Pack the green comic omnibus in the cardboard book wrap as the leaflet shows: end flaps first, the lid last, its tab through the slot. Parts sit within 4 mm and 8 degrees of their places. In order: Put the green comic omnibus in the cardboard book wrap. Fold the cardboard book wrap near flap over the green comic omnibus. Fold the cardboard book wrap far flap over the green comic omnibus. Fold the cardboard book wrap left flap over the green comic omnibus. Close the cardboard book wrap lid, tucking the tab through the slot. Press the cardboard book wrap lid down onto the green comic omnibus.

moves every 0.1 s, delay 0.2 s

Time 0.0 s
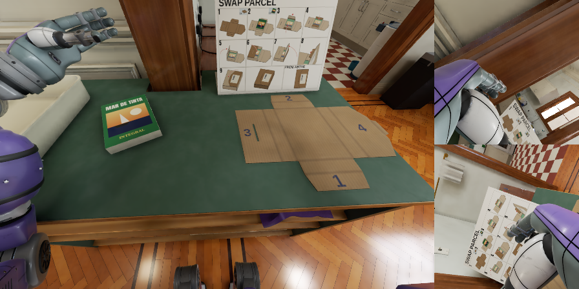C552 R593512296416490553547535581096t515488623i521606624m504606625r487607622e608579226 L448518330594483530531504405096t515512623i521394624m504394625r487393622e408585243

hold
Rt500499499i500502499
Rt500492497i500509496m500505498r500503499
Rt498485492i500514492m500514492r500510495
Rt499480487i500524484m500516488r500514491
Rt500483487i500518486m500515488r500520485
Rt499490490i500512489m500512490r500514488
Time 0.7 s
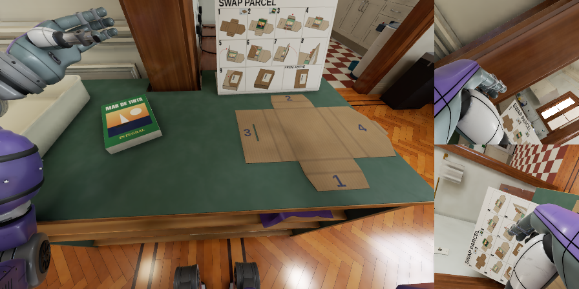C552 R593512296416491553547535581096t514478619i521614621m504615621r487613619e608579226 L448518330594483530531504405096t515512623i521394624m504394625r487393622e408585243

Rt501496495i500504495m500508494r500510492
hold
Ri500500499
R500498500 L500498500
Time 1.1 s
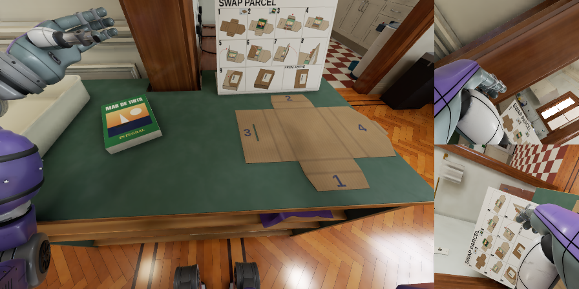C552 R593512296416491553547535581096t514464607i521630608m504629609r487629606e608579226 L448518330594483530531504405096t515512623i521394624m504394625r487393622e408585243

R500492499e502491492 L500492499e495490497
R500485499e503482488 L500484499e493480495
R500479499e504476488 L500478499501500500500e493474495
R500474500e506472491 L500474500e492472498
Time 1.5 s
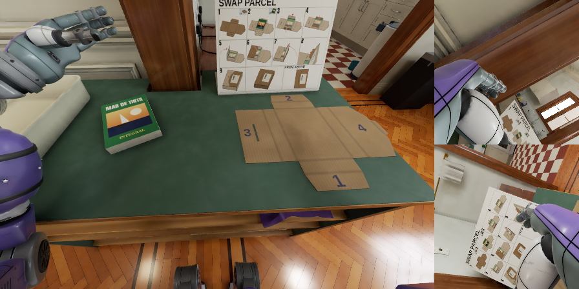C552 R593511297416490553547535581096t515464606i521630607m504630608r487631605e609577224 L448518330594483530531504405096t515512623i521394624m504394625r487393622e406582242

R500472500501500500500e507471493 L500472500e493471500
R500476500e504475494 L500475500e495474500
R500479500e502478495 L500479500e497477499
R500480500e502478496 L500480500e498478498
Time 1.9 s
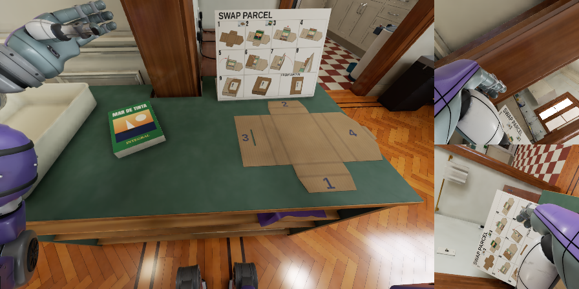C552 R592509298416490553547534582096t515464606i521630607m504630608r487631605e611574223 L448516332594483530531505405096t515512623i521394624m504394625r487393622e403580244

R500478500e502477497 L500479500e498477498
R500479500e501478497 L500479500e498477498
R500479500e502477496 L500479500e498476498
R500479500e502477496 L500479500e498477498
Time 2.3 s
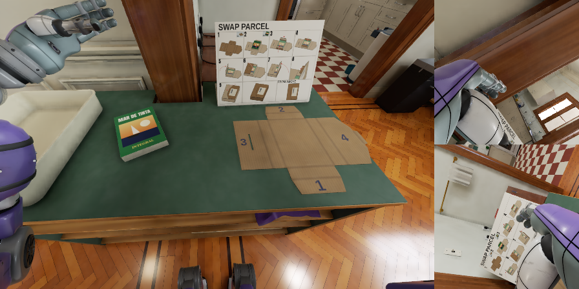C552 R592509300416490553547534582096t515464606i521630607m504630608r487631605e612573224 L448515334594483530531505405096t515512623i521394624m504394625r487393622e403579245

R500478500e502476497 L500478500e498476498
R500481501e501478496 L500481501e498476497
R500486501499500500500e498481494 L500486501e499479494
R500493501e498488494 L500494501499500500500e500486494
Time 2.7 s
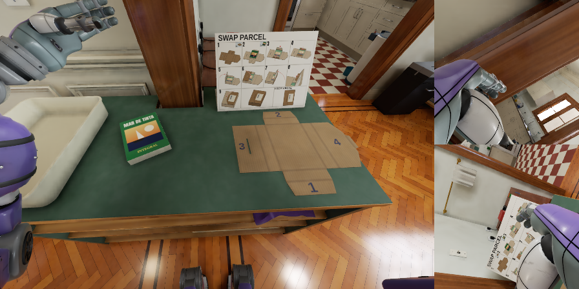C552 R592509302416490553547534581096t515464606i521630607m504630608r487631605e613573224 L448515336594483529531505405096t515512623i521394624m504394625r487393622e402578246

L500500501e499494497
R500501500
hold
hold
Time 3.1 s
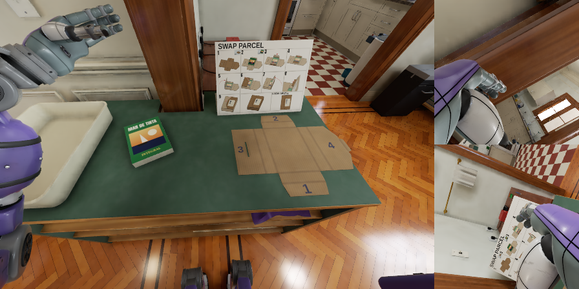C552 R592512304416491553547535581096t515464606i521630607m504630608r487631605e612575224 L448519338594483530531503405096t515512623i521394624m504394625r487393622e401579246

R500499500
B499502501
B498508502
L499499499 B496515504
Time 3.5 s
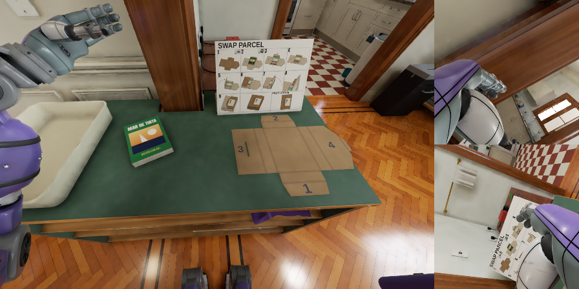C552 R592511304416491553547535581096t515464606i521630607m504630608r487631605e612575224 L448518338594483530531504405096t515512623i521394624m504394625r487393622e401579246

B494522507
B492528509
B491533510
B491535510
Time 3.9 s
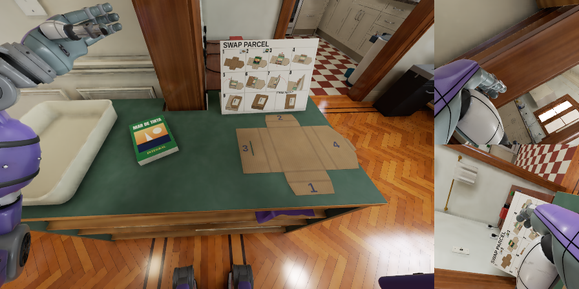C552 R592511304416491553547535581096t515464606i521630607m504630608r487631605e611575224 L448518338594483530531504405096t515512623i521394624m504394625r487393622e399579245

B491533510
B491531509
B492527508
B494522507
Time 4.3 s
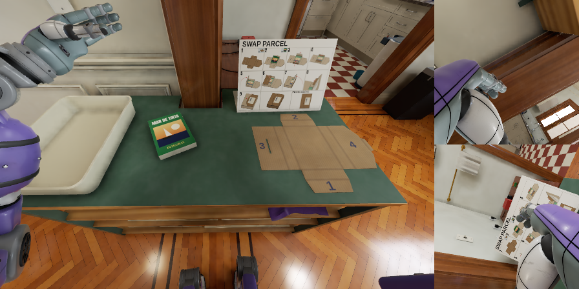C552 R592511304416491553547535581096t515464606i521630607m504630608r487631605e611575223 L448518338594483530531504405096t515512623i521394624m504394625r487393622e400579245

B496514505
B499506502
hold
hold
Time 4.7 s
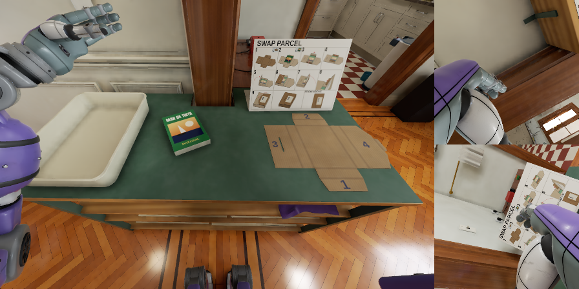C552 R592511304416491553547535581096t515464606i521630607m504630608r487631605e613575224 L448518338594483530531504405096t515512623i521394624m504394625r487393622e402579246

hold
hold
hold
hold
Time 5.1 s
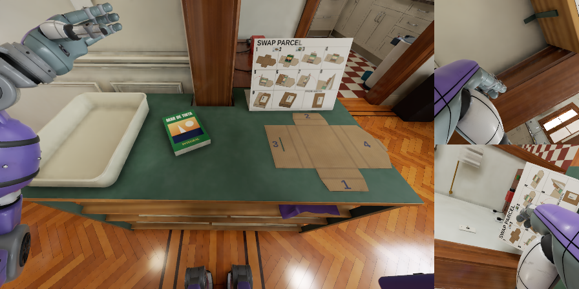C552 R592511304416491553547535581096t515464606i521630607m504630608r487631605e612575224 L448518338594483530531504405096t515512623i521394624m504394625r487393622e401579246

R497499522506503496500t500501501i500499501m500498501r500497502 L494515507499497505500t500499500i500501500m500502500r500502500
R493498543511506492500t500507506i500493506m500493506r500492507 L488529514498495510500t500493501i500507501m500507500r500507500
R488497554514508490500t500512510i500488510m500488510r500487510 L486537519496494512500i500507501m500501500
R486496555515509490500i500488509m500489509r500487509 L488537521495494512500t500486503i500508502m500506500r500508500
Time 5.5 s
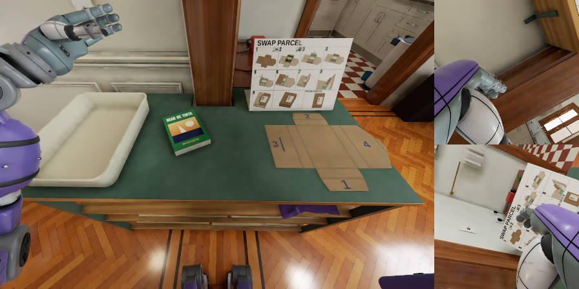C552 R591511310417491554550529582096t515464607i521629607m504629609r487629606e613574226 L446522340594487532533505406096t515511623i521396625m504395625r487394622e400579245

R482494553516510489500t500508506i500488509m500488509r500487509 L491534522495494511500t500497500i500502500m500502500r500502500
R478493551516510489500t500505503i500488508m500488508r500488507 L493531523494495510500t500498500i500503500m500505500r500504500
R471493548517509489500t500504502i500488507m500488506r500488505e490502539 L494530525493496509500i500499500m500501500
R465493544519508489500t500504502i500486505m500487503r500487502 L496528525493496510500t500481501i500510501m500507500
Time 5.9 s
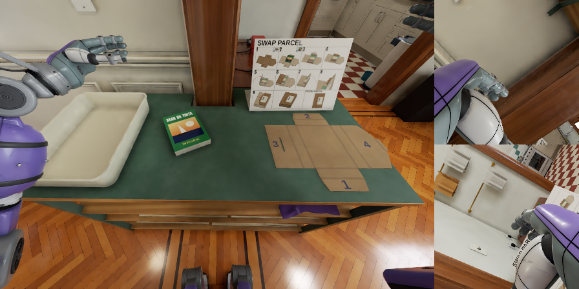C552 R585509332422492562562503578096t515477617i521615619m504615621r487614618e614570236 L442537349592505540540505408084t515501625i521404626m504400625r488402622e400578245

R459491539520506488500t500505503i500486503m500487501r500489501 L499527524493497510500t499500500i500501500m500502500
R456489532520504486500t500508504m500494500r500494500 L501524523493498510500t500493500i500503500m500503500
R452489526519503483500t500509504i500496500m500495500r500496500 L502522521494499509500t500510499i500495499m500499500
R449490522519504480500t500512503m500497500 L504520519494499508500
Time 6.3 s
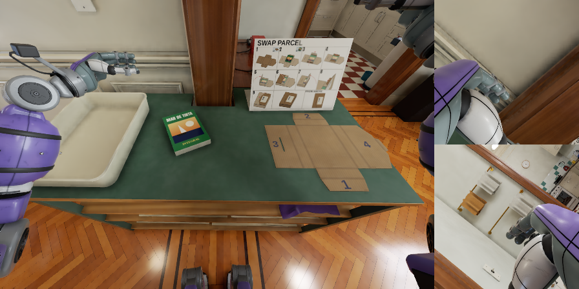C552 R571506350426488567567472569096t515483620i521597626m504599625r487598621e604575254 L441549359588521542543501410072t515494626i521408626m504405625r488404622e401575251

R449494515518504480500t500511502 L504519516494500507500i500498499
R448499510518502480500t500508501 L505518516494500507500
R449503505518500482500t500504501i500498500m500498500 L505517515494500507500
R449505502519499484500t500510501i500493500m500496500 L507516513495500507500
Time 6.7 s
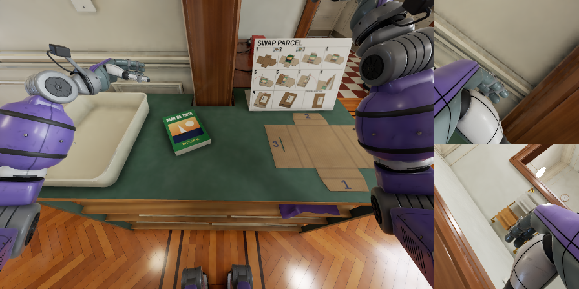C552 R550503358427491567557437553084t515496624i521595626m504595625r487596621e593577267 L442558367585535540543498410081t515501625i521405625m504404625r488404622e403573258

R450506500520498486500t500503500i500499500m500499500 L507515512495501507500
R449507499520497486500t500499499i500502500m500501500 L507514511495501507500
R450506498520497487500 L507513510495501507500
R449507496520498487500m500502500 L508513509495502507500
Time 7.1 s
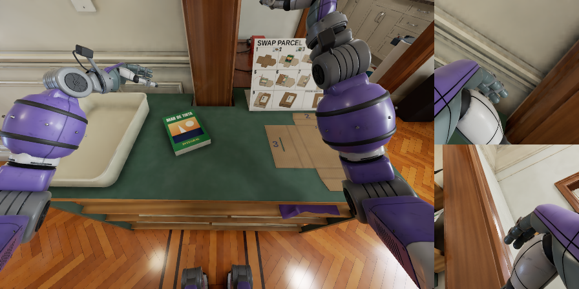C552 R528505359424490564538414533075t515503625i521592626m504593625r487596621e583579273 L445566372581546536542496410082t515502625i521405625m504404625r488404622e406571264

R451509493519498488500m500501500 L507513508495502507500
R451510490519498489500 L508512508496502506500
R453512488518498490500 L508511507496501506500
R454513485518498490500e478501507 L508510507496502506500
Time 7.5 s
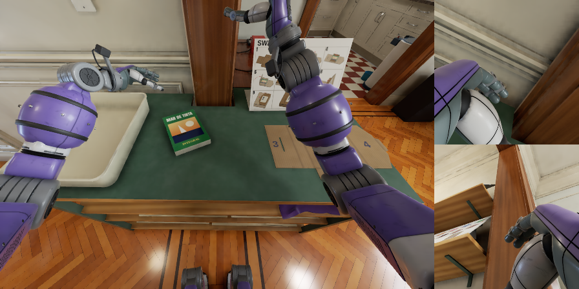C552 R507508357420487558521402507081t515499624i521594626m504595625r487596621e574579278 L448572376577556530541493409082t515502625i521405625m504404625r488404622e410569269

R457514484518496488500e486496509 L508510506496502506500
R461516483518494485500e494489512 L507510506496502507500
R464520482518493482500 L507510505496502507500
R467523481519492481500 L507508504496502506500
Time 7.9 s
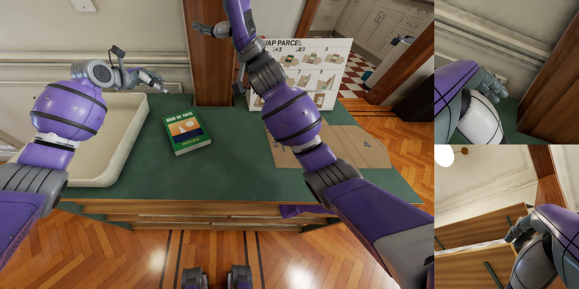C552 R488513350415486551505402481081t515499624i521594626m504595625r487596621e567577282 L451576378573564525539491408082t515502625i521405625m504404625r488404622e413567273

R471526481519492479500 L507509503497501506500
R474528482518493478500 L507508504497501505500
R478529483518493477500 L507508503497502505500
R480531483519492476500 L506507503497502506500
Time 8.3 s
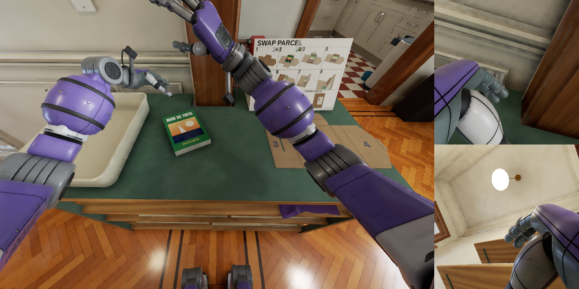C552 R474524342408499540482413455081t515499624i521594626m504595625r487596621e570570287 L454580380567572520537490408082t515502625i521405625m504404625r488404622e416565277

R487531487518492476500 L506507503496501506500
R491531489518492476500 L507507503496501506500
R495534491518491476500 L507507503496501506500
R496536492518491476500 L508507502496501506500
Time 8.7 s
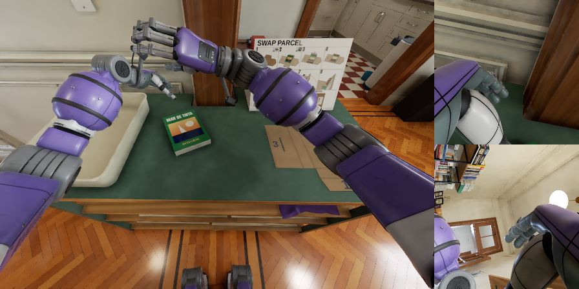C552 R467536336407517533464434434081t515499624i521595626m504595625r487596621e572561291 L456584381562577515536489407082t515502625i521405625m504404625r488404622e418563279

R496537493518491477500 L507505502496501506500
R495537494519490477500 L507506502496501506500
R495537495518490477500 L506505502496501506500
R494536495518490476500 L505506502496501505500
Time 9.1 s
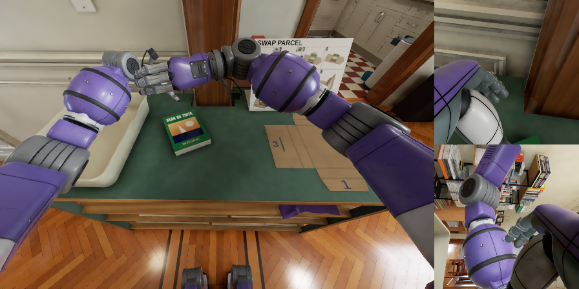C552 R465554332414542529457473414081t515499624i521595626m504595625r487596621e570549296 L459587382555583508536486408082t515502625i521405625m504404625r488404622e423560284

R494533497517490476500 L504505502496501505500
R495531499516489476500 L502506501495501504500
R498530501516489476500 L501507500494502504500
R502528502516489476500 L501507499494502504500
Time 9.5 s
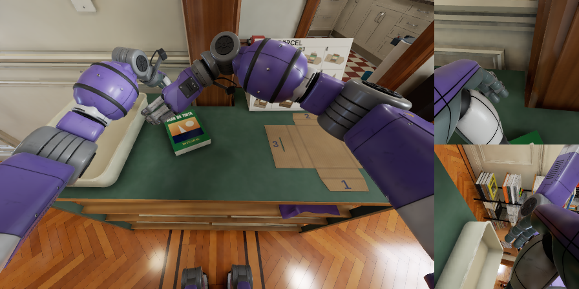C552 R463570331428562531468510406081t515499624i521595626m504595625r487596621e562539300 L461589382548588502535483408082t515502625i521405625m504404625r488404622e427558287

R509528503516489475500 L501507497494502504500
R514528503516489475500 L501507496494502504500
R520527505515489475500 L500509494494502505500
R525527507515488475500 L500509493494502505500
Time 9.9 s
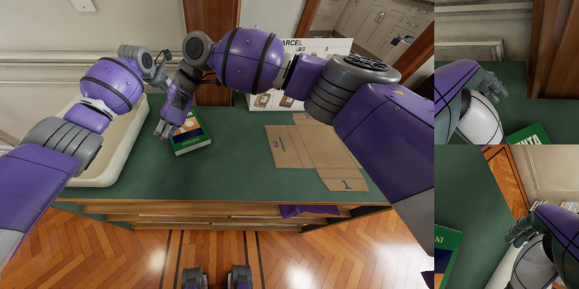C552 R466582332447576536492538408081t515499624i521595626m504595625r487596621e553532302 L461592381544590493534477409082t515502625i521405625m504404625r488404622e430555289

R531525510514488476500 L500509491494503504500
R532522511511489479500 L500509491494503503500
R522513508507493487500 L501506494496502502500
R508505503502497495500 L501502498
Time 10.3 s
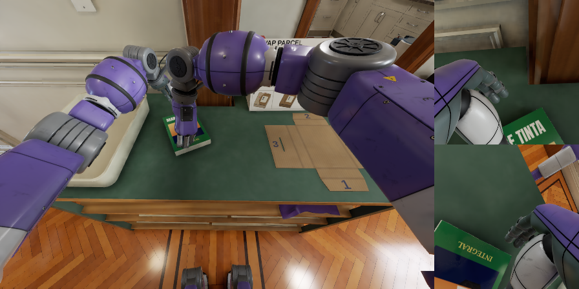C552 R478593336467583546523554419081t515499624i521595626m504595625r487596621e549528302 L461596377538591484532471410082t515502625i521405625m504404625r488404622e432554290

hold
hold
R498511501 L499511498
R497522502 L499522496
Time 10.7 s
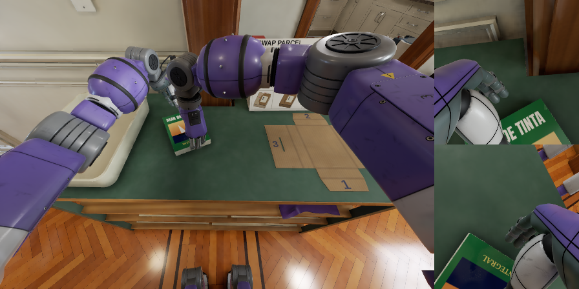C552 R482595337471583547531555422081t515499624i521595626m504595625r487596621e548528302 L461597376536591481531469410082t515502625i521405625m504404625r488404622e432554290

R495527502501500500500 L499528495499500501500
R494524502 L500525495
R495516505 L503517492
R495506509 L504506489
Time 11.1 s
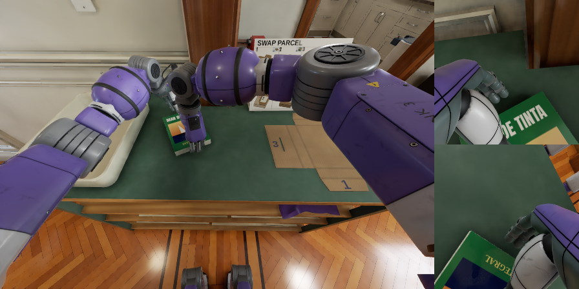C552 R481603338472583547531555422081t515499624i521595626m504595625r487596621e546532302 L460604375536591481532469410082t515502625i521405625m504404625r488404622e432557289

R494501512 L505501488
R495499511 L505500489
R496493508i500499500 L504494492m500502500
R498487506 L503487495i500505501e493495500
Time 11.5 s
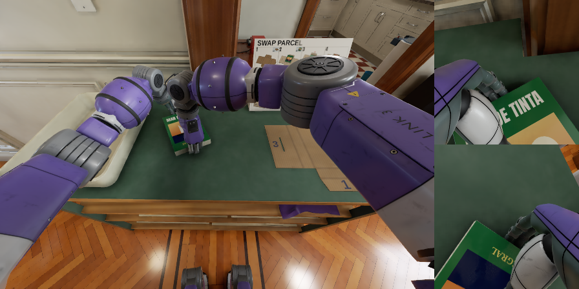C552 R478607341472583547531555422084t515499624i521597625m504597625r487596621e541535301 L462609371535592482532470410084t515502625i521402625m504402625r488403621e429563285

R498481504502500501500i500494501m500493501r500497501 L503481498i500507502m500507501r500504501
R499480503i500492501m500491501r500495501 L503483497i500509502m500509501r500505501
R499487503i500490501m500490501r500494501 L504489497i500510502m500510500r500506501
Ri500489501m500489500 L503495498i500511502m500511500r500507501
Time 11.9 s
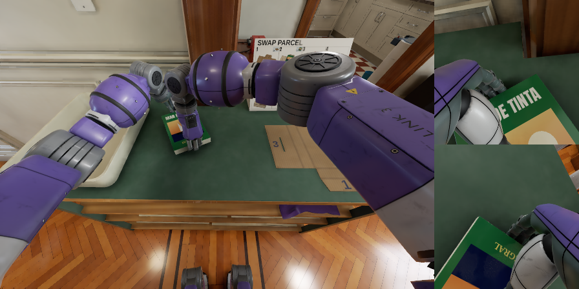C552 R478602342472584547532554422088t515499624i521601624m504601625r487599621e541532301 L462603370535592482532470410088t515502625i521399624m504399625r487400621e427560286

Ri500489502m500488501r501494501 Li500512502m500512500r501508501
Ri499488502m500488501r501493501 Li500512502m500512500
R500497504m500488501 L505500497499501499500i500513502m500513500r501508500
R506492502502505501500i499487502m500487500 L514496498499505499500i500513502
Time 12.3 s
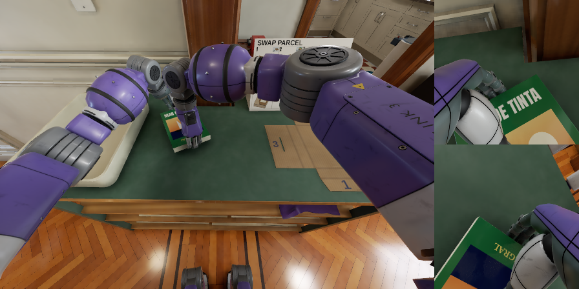C552 R478600342472584547532554422086t515499624i521599624m504599625r488598621e541531301 L462601370535592482532470410086t515502625i521401625m504401625r487402622e427560286

R513486499502510501500m500487500r500494501 L526490500499510499500i500513502m500513500
R518487491502513501500i500487502m500487500 L536490496499513500500i500513501m501513500
R520492484502514501500m500487500r500495500e528487501 L539494490499514500500i500513501r500506501
R515496487502511501500 L528498490499510500500
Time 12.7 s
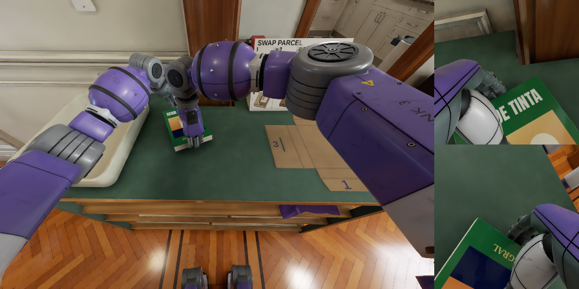C552 R482597340476584549526554420083t515499624i521596625m504596625r488595622e548529302 L468598371534592479524470408083t515502625i521404625m504404625r488405621e431558288

L513499494r500503501
hold
R499498504m501491500r500499500 L502500497r500501500
Rr500500501 Li500508501m500508500r500501500
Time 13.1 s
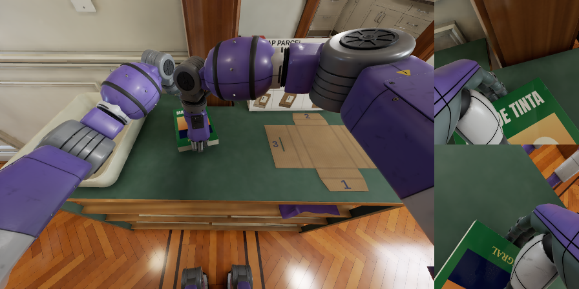C552 R487596335481583552517555418080t515499624i521594626m504594625r488592622e553527302 L476598368531592476515470406080t515502625i521407626m504407626r488408622e433558289

Rr500501500 Lr500500499
Ri499492500 Lm500507500r500499500
Rm500492499r500501500 Lm500507499r500499500 B500498500
Rr500502500 Li499508501m500507499r500499500 B500497500
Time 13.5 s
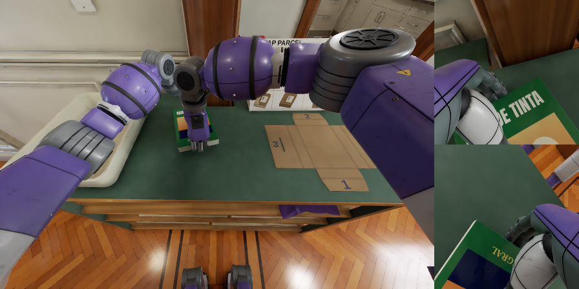C552 R487596335481584552517555418080t515499624i521594626m505594625r488593622e553527302 L476598368531592476515470406080t515502625i521406626m504406626r488407622e433558289

Rm500492500 Lm500507499r500499500 B501496499
Ri499493501m500493500 Li499508500r500499500 B501495499
Lm500507499r500499500 B501494499
Ri500493501 B500493499
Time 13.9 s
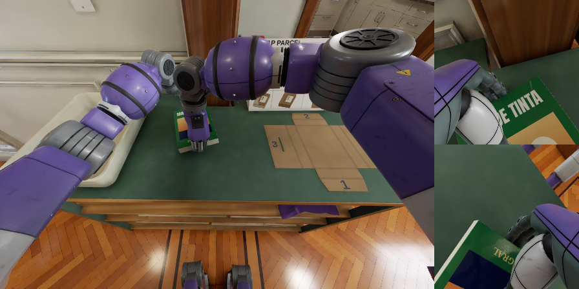C552 R487596335481583552516555418080t515499624i521594625m504594625r488595622e553527302 L476598368531592476515470406081t515502625i520406626m504406625r488405622e434558289

Ri500493501 Li501507501m500506500 B501492498
Rm500493500 B501491498
B501490499
Ri500494501 B501490499
